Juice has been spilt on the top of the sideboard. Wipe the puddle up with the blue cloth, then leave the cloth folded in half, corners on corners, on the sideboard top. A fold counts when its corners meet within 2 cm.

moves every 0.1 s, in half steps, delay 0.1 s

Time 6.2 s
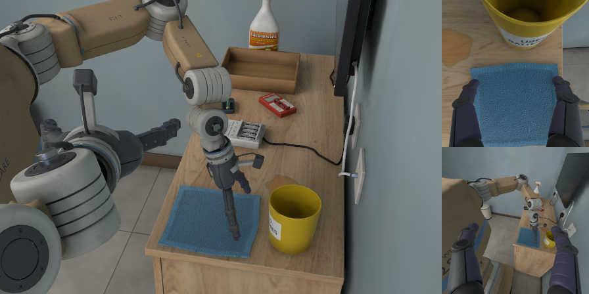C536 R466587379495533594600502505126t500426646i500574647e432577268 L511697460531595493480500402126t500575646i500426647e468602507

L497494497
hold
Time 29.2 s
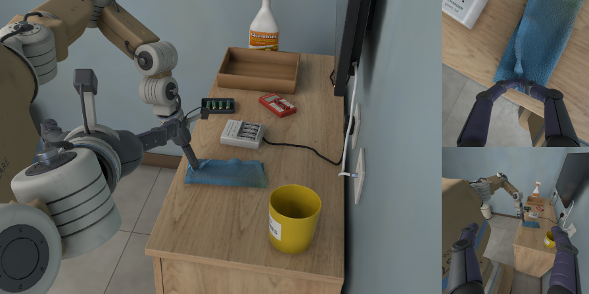C536 R466587379495533594600502505126t500426646i500574647e432577268 L482702508529595511536500407001t500513644i500495645e425605530

Lt500517502i500475502
Lt500515503i500477503
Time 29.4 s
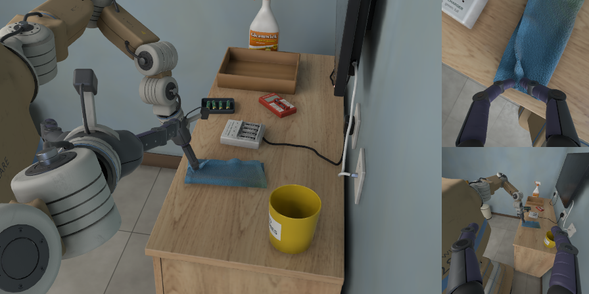C536 R466587379495533594600502505126t500426646i500574647e432577268 L482702508529595511536500407016t500520645i500487645e425605530

Lt500506501i500489501
Lt500501500i500497500
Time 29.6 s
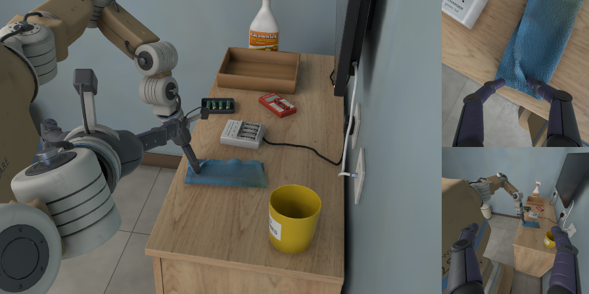C536 R466587379495533594600502505126t500426646i500574647e432577268 L482702508529595511536500407040t500529646i500472646e425605530

L498494499i500501500
L497482500502500494500t500499500
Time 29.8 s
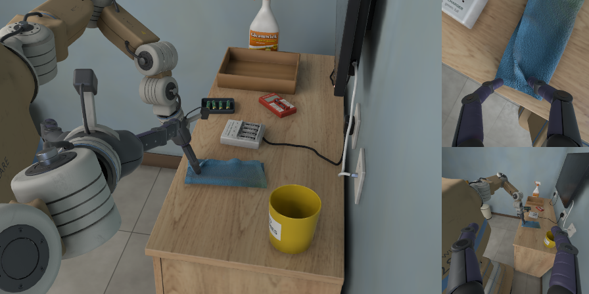C536 R466587379495533594600502505126t500426646i500574647e432577268 L482702508529595511536500407042t500529646i500471646e425605530

L496468502506500487500
L498452499508500481500
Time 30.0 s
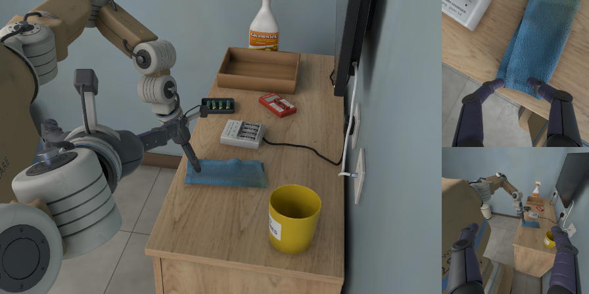C536 R467587379494533594600502505126t500426646i500574647e432577268 L482699509532594512536500407040t500529646i500472646e424605530

L504444493509500476500e459504500
L509444479512500473500
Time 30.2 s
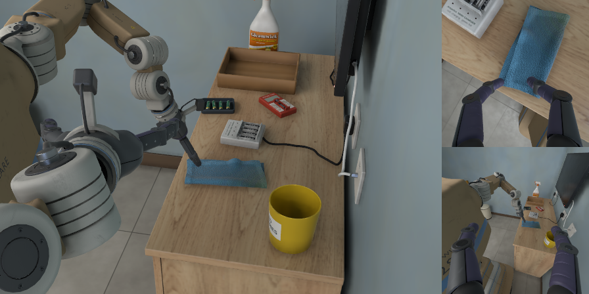C536 R466587379494533594600502505126t500426646i500574647e432577268 L482694509539591515535500407040t500529646i500472646e419604531

L514450467510500472500
L515462463509500476500
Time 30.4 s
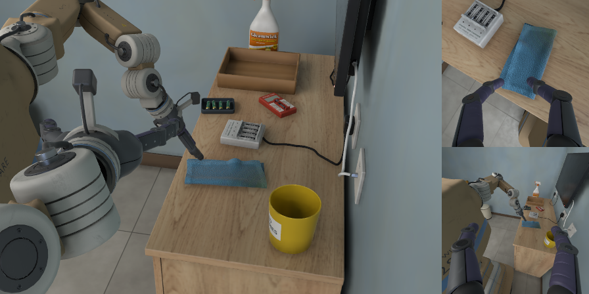C536 R466587379494533594600502505126t500426646i500574647e432577268 L484688506548586519535501406040t500529646i500472646e416605531

L514474462508500481500
L511482468506500484500
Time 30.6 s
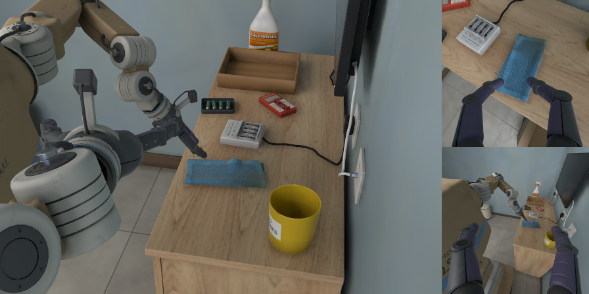C536 R466587379494533594600502505126t500426646i500574647e432577268 L486685502555581521536500407040t500529646i500472646e417605531

L506488477505500488500
L502492488
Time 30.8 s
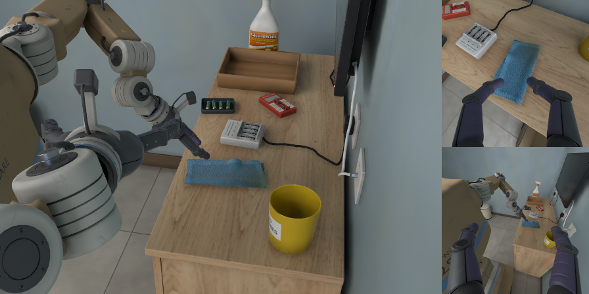C536 R467587379494533594600502505126t500426646i500574647e432577268 L487684499559578523536500407040t500529646i500472646e421605530

hold
hold
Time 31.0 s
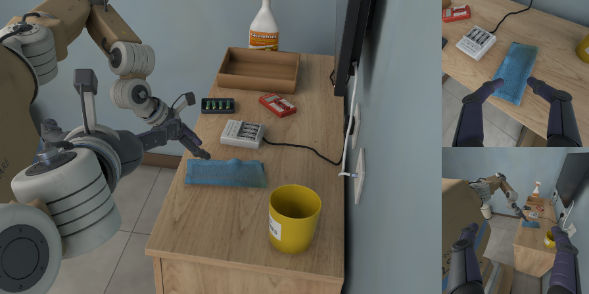C536 R466587379495533594600502505126t500426646i500574647e432577268 L488683498560576523536500407040t500529646i500472646e423605530

hold
hold
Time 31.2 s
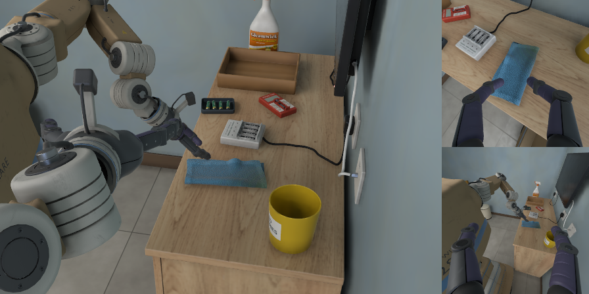C536 R466587379495533594600502505126t500426646i500574647e432577268 L488683498560577523536500407040t500529646i500472646e423605530

L498498499
hold
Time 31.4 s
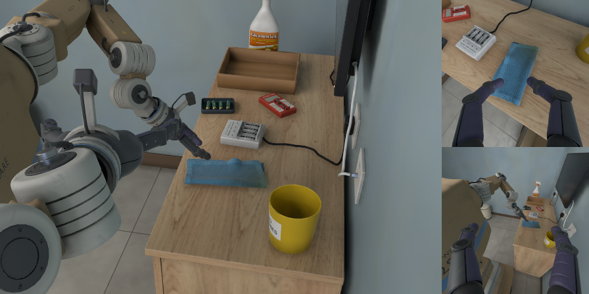C536 R466587379495533594600502505126t500426646i500574647e432577268 L488683498560577523536500407040t500529646i500472646e423605530

hold
L498498499
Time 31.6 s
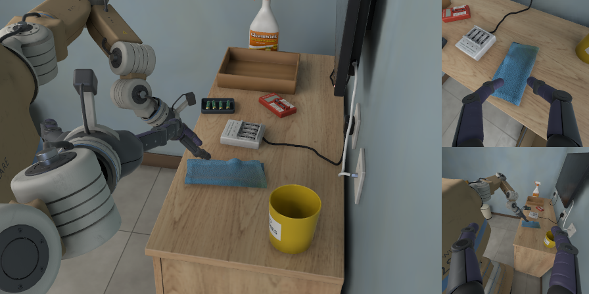C536 R466587379495533594600502505126t500426646i500574647e432577268 L488683498560577523536500407040t500529646i500472646e423605530

hold
hold
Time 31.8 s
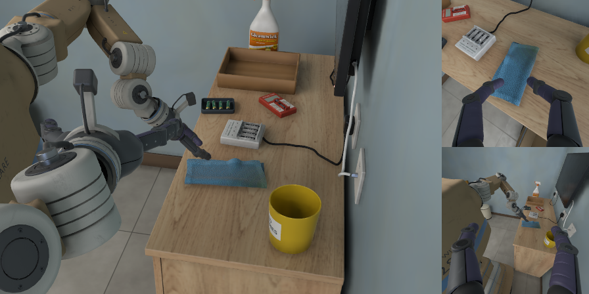C536 R466587379495533594600502505126t500426646i500574647e432577268 L488683498560577523536500407040t500529646i500472646e423605530

L502492501t500512500i500488500
L507484504t500515500i500485500
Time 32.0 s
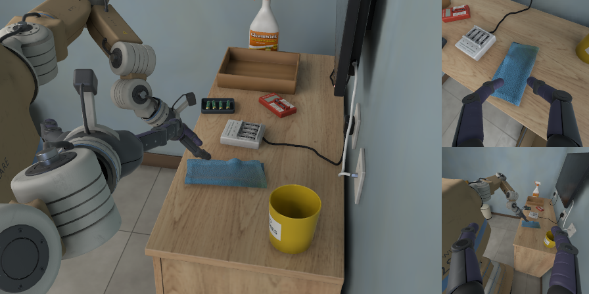C536 R466587379495533594600502505126t500426646i500574647e432577268 L488683499560577523536500407040t500529646i500472646e423605530

L512476507
L514474509
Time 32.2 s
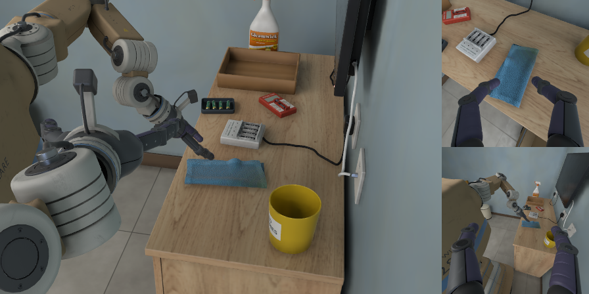C536 R466587379495533594600502505126t500426646i500574647e432577268 L489682499560577523536500407061t500540646i500462647e424605530

L514474509
L513476506
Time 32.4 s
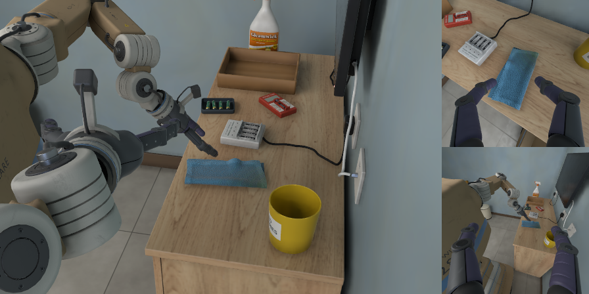C536 R466587379495533594600502505126t500426646i500574647e432577268 L491679500560577523536500407068t500543646i500458647e424605530

L509482505
L505488504
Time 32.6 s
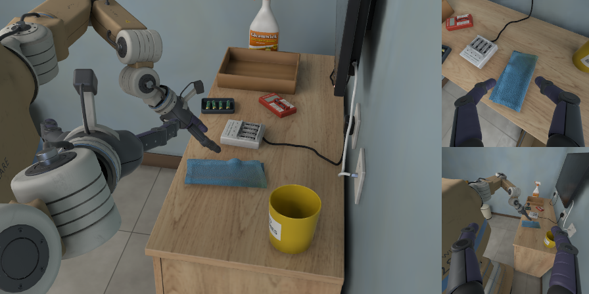C536 R466587379495533594600502505126t500426646i500574647e432577268 L493677501560577523535500407069t500543646i500458646e425605530

L502492501
L500494500
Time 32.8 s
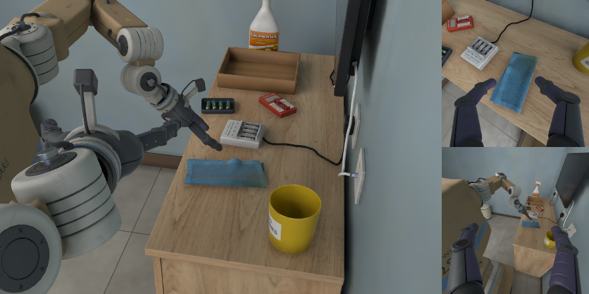C536 R466587379495533594600502505126t500426646i500574647e432577268 L493676501560577523536500407069t500543646i500458646e425604530

hold
hold
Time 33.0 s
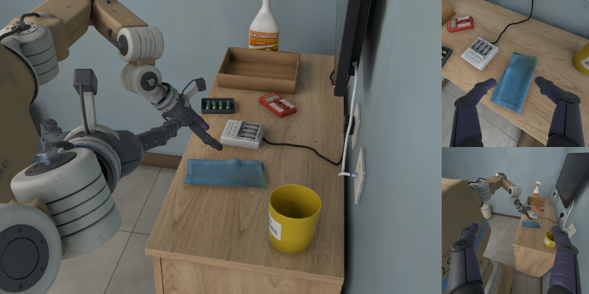C536 R466587379495533594600502505126t500426646i500574647e432577268 L493676501560577523536500407069t500543646i500458646e425604530

hold
hold
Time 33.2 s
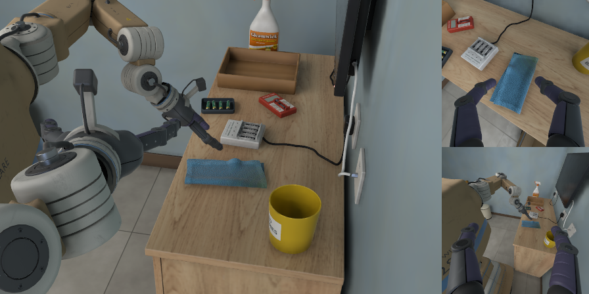C536 R466587379495533594600502505126t500426646i500574647e432577268 L493676501560577523536500407069t500543646i500458646e425604530

hold
hold
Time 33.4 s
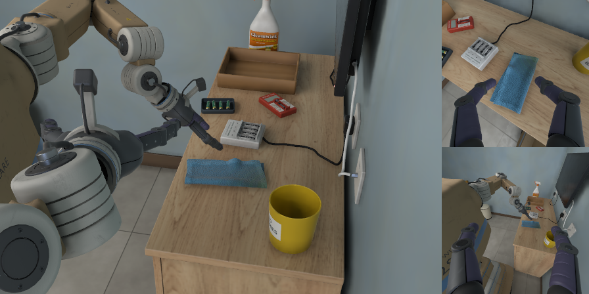C536 R466587379495533594600502505126t500426646i500574647e432577268 L493676501560577523536500407069t500543646i500458646e425604530

hold
hold
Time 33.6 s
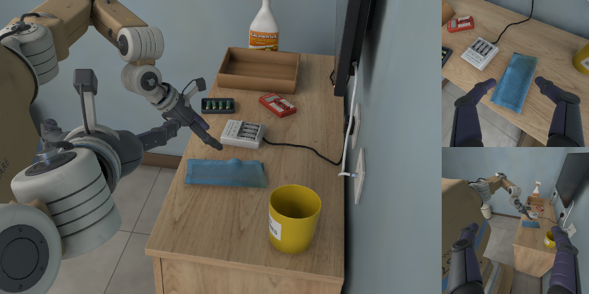C536 R466587379495533594600502505126t500426646i500574647e432577268 L493676501560577523536500407069t500543646i500458646e425604530

hold
hold
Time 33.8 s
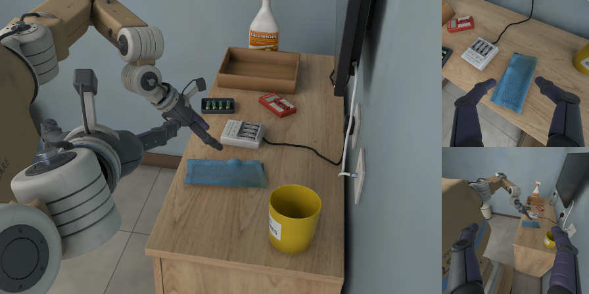C536 R466587379495533594600502505126t500426646i500574647e432577268 L493676501560577523536500407069t500543646i500458646e425604530

hold
hold
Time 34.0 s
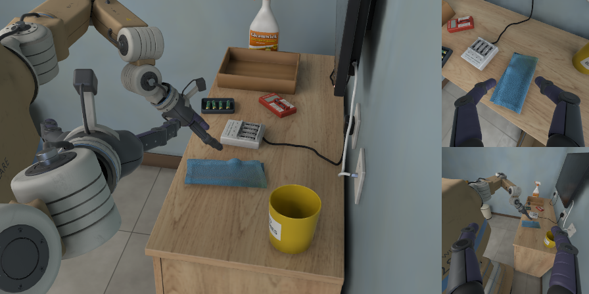C536 R466587379495533594600502505126t500426646i500574647e432577268 L493676501560577523536500407069t500543646i500458646e425604530

hold
hold
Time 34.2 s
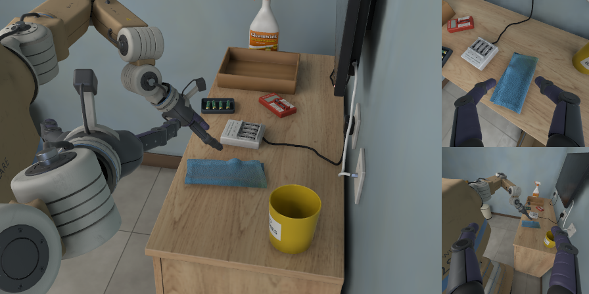C536 R466587379495533594600502505126t500426646i500574647e432577268 L493676501560577523536500407069t500543646i500458646e425604530

done
